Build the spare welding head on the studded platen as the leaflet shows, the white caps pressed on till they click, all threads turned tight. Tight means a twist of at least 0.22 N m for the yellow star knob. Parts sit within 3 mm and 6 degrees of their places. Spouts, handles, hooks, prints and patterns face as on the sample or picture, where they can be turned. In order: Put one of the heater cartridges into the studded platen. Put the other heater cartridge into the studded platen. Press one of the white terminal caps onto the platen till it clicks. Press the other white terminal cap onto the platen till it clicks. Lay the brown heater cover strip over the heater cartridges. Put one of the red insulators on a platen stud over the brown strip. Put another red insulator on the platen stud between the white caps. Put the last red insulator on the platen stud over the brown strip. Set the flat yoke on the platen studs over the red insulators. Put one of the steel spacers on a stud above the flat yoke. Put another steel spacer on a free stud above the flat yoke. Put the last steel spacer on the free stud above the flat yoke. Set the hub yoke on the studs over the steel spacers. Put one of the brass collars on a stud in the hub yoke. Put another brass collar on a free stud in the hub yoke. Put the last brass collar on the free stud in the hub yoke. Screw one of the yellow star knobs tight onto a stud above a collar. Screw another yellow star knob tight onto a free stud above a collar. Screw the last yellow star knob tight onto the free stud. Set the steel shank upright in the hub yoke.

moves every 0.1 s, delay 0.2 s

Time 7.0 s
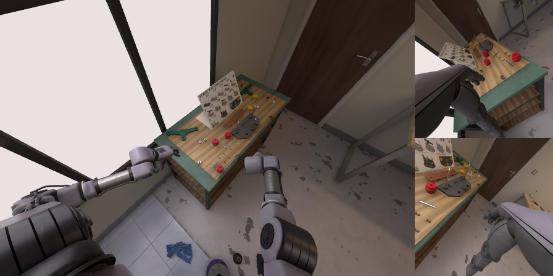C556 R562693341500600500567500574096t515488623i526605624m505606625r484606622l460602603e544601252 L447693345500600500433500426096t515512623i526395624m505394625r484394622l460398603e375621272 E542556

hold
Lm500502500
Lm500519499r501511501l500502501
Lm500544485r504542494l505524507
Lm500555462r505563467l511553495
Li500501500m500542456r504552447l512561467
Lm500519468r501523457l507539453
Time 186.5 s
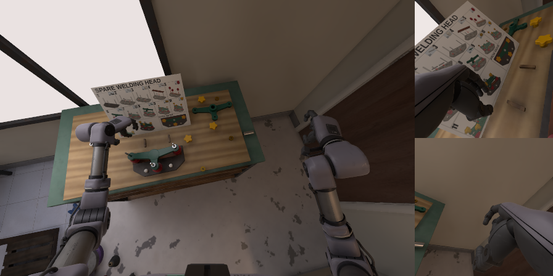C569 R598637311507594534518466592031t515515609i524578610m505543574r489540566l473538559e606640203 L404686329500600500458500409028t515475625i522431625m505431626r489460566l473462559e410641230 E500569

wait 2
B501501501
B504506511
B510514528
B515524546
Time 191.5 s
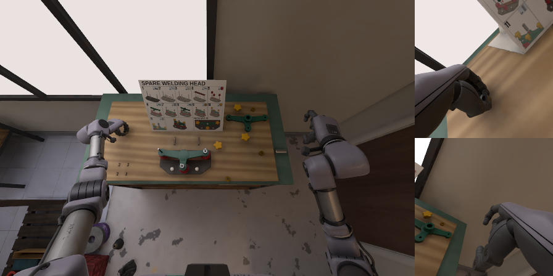C569 R597636312508594534520466592031t515515609i524578610m505543574r489540566l473538559e604639203 L382707342500600500473500404012t515467624i522440625m505440626r489460561l473462556e409631253 E500569

Rt500482514i502521514m500527543
Rt500477510i502520508m500552545 Lr500499497l500499498
Rt500481503i501514501m500556527
Rm500535508
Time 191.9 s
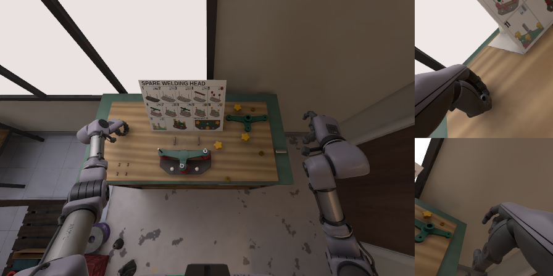C569 R597636312508594534520466592058t515502622i525596625m505556608r489540566l473538559e604639203 L382707342500600500473500404012t515467624i522440625m505440626r488459558l473461553e409631253 E500569

Rm500518500 Lr500499499l500499499
Ri500501500
Rm500504500
Rt500507501i499493501m500496500 L500498500
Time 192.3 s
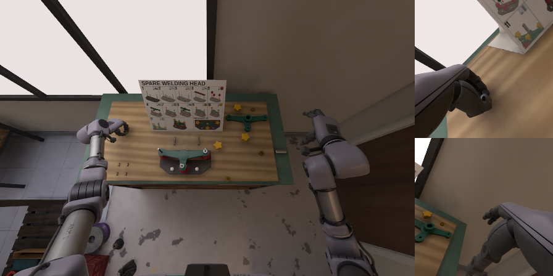C569 R597636312508594534520466592096t515488623i526605624m505604625r489540566l473538559e604639203 L382707342500600500473500404012t515467624i522440625m505440626r488458556l472460552e409631253 E500569

Rt500511501i499489501m500492500 L500492500
Rt500513501i499488501m500489500 L504485498
Rt500512500i499490500m500489500 L514477492500501500500
Rt500511500i499490500m500489500 L525472485500503500500
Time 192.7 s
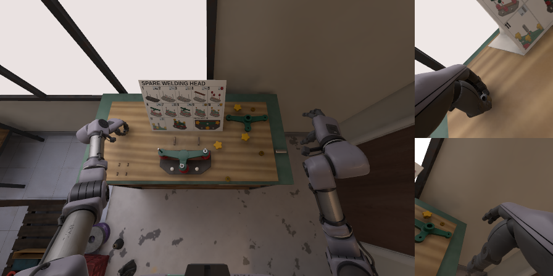C569 R597636312508594534520466592087t515496624i525596625m505600625r489540566l473538559e604639203 L382705342500600500473500404012t515467624i522440625m505440626r488457556l472460551e408632250 E500569

Rt500507500i499490500m500489500 L533471479500504500500t500488496m500507497l500500499
Rt500507500i500496500m500494500 L538470477500505499500t501486496i500507498
Ri500496500m500495500 L541470476500506499500t501485495m500508496
Rt500503500i500499500m500499500 L541472476500506499500
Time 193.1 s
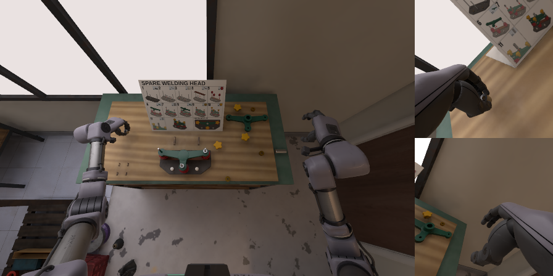C569 R597636312508594533520466592062t515508624i524584626m505587625r489540566l473538559e604639204 L393694336499600500469500405012t515466624i522440625m505440626r488457556l472460551e407640234 E500569

Rt500507500i500496500m500496500r500500499l500500499 L541473476500506499500i499508497
Rt500500501i500499500m500498500r500499500l500499500 L542473476500506499500
Rt500499500 L543474476500506499500
Rl500500501 L543476476500505499500
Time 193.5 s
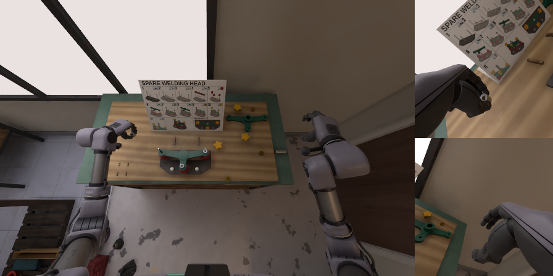C569 R597636312508594533520466592053t515514624i524581626m505583625r489540566l473538559e604639203 L409682326500600501461501408011t515466624i522440625m505440625r488457556l472460550e409644223 E500569

L544476475500506499500
L543477475500506499500
L543478475499506500500
L542481476499505500500
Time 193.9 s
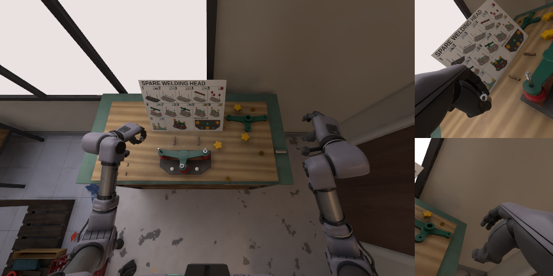C569 R597636312508594533520466592055t515512624i524581626m505582625r489540566l473538560e604639203 L427672315500600502455502411011t515466624i522440625m505440625r488457556l472460550e418648216 E500569

L538488479
L528496484500502499500
L516503492
L505507498t501486496i500507498
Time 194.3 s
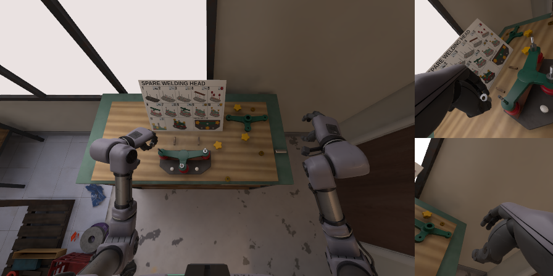C569 R597636312508594533520466592055t515512624i524582626m505582625r489540566l473538560e604639203 L442666306501600502450502413011t515466624i522440625m505440625r488457556l472460550e437653213 E500569

Lt501489497i500505499m500506498
L500502500
hold
hold
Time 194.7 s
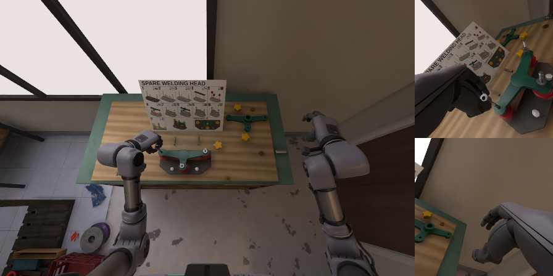C569 R597636312508594534520466592055t515512624i524582626m505582625r489540566l473538560e604639203 L445667304501600502449502414012t515467624i522440626m505440626r488457556l472460550e439653212 E500569

hold
hold
hold
R501500500 L501500500
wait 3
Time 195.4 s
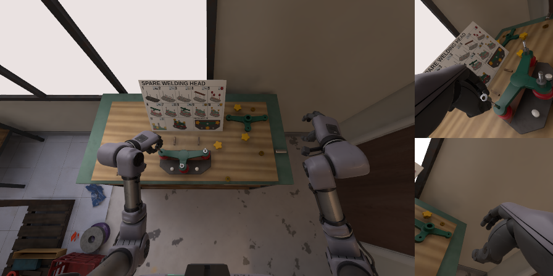C569 R597636312508594534520466592055t515512624i524582626m505582625r489540566l473538560e605639203 L445668304501600502449502414012t515466624i522440626m505440626r488457556l472460550e439653212 E500569

L499500500
L498502499
L498504499
L499506499
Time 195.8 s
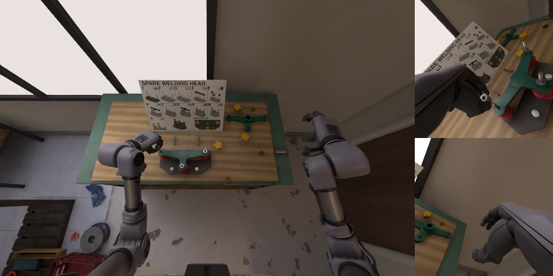C569 R598636312508594533520466592055t515512624i524582626m505582625r489540566l473538560e605639203 L445668304501600502449502414012t515466624i522440626m505440626r488457556l472460550e439653211 E500569

L500505500
hold
L500501500
hold
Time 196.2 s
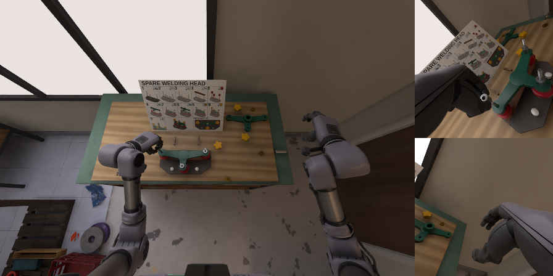C569 R598636312508594533520466592055t515512624i524582626m505582625r489540566l473538560e605639203 L445670304501600502449502414012t515466624i522440626m505440626r488457556l472460550e439653210 E500569

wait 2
L500505500
L500509500
L500510500
L500508500
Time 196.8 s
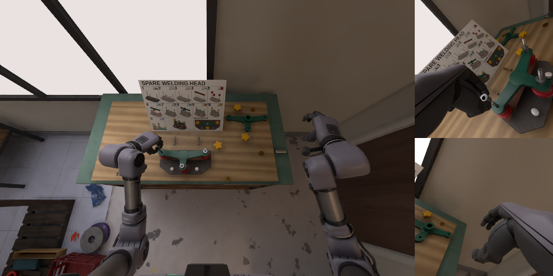C569 R598636312508594534520466592055t515512624i524582626m505582625r489540566l473538560e605639203 L445671304501600502449502414012t515466624i522440626m505440626r488457556l472460550e439653210 E500569

L500507500
L500507500
L500505501
hold
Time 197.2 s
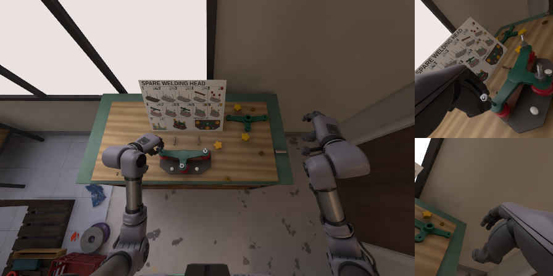C569 R598636312508594534520466592055t515512624i524582626m505582625r489540566l473538560e605639203 L445674304501600502449502414012t515466624i522440626m505440626r488457556l472460550e439653208 E500569

L500501500
hold
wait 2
L500510500
L500519500
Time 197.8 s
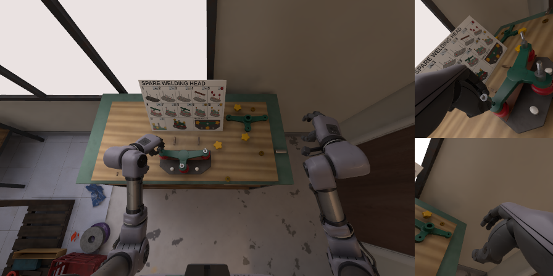C569 R598636312508594534520466592055t515512624i524582626m505582625r489540566l473538560e605639203 L445676304501600502449502414012t515466624i522440626m505440626r488457556l472460550e439653208 E500569

L500521500
L500514500
L500507500
hold
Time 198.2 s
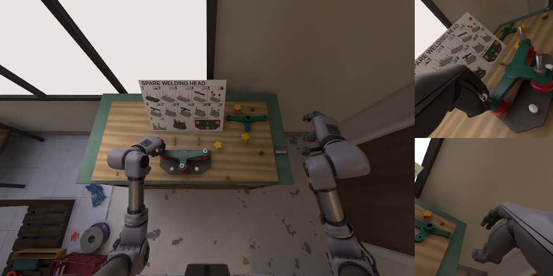C569 R598636312508594533520466592055t515512624i524582626m505582625r489540566l473538560e605639203 L445682304501600501449502414012t515466624i522440626m505440626r488457556l472460550e439653206 E500569

L500500500
L500500500
R499501501 Lt501492498i500505498m500505498
R496506506 Lt500497499i500502499m500502499
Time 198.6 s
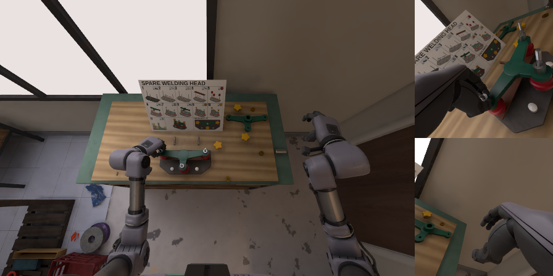C569 R598636312508594534520466592055t515512624i524582626m505582625r489540566l473538560e605639203 L445683304501600502449502414012t515466624i522440626m505440626r488457556l472460550e440653206 E500569

R491514514499499500500 L500500500500501500500t500501500i500499500m500499500
R484525524497496500500
R478533532494493500500 L499499501500500500500i500499500m500499500
R475537536493491500500 L500493501t500501500i500499500m500499500
